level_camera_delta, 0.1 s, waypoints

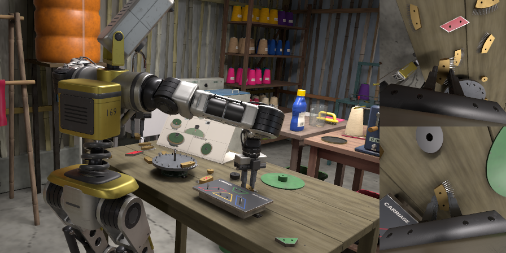R 247 516 1305, 0 100 0, 93 1 37, 25. L -204 402 1546, 0 100 0, 95 0 31, 25. Base. Camera 534, 1 22 97, 100 -6 0

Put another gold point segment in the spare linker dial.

R491448503500500500475 L568503487500486500475 B500500501
